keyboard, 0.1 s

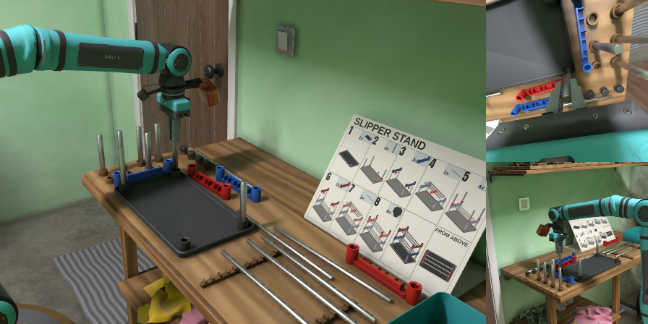R -186 523 1316, 0 100 0, -58 0 81, 15. Base. Camera 671, 1 41 91, 100 -2 0

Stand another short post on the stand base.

> f2 x15
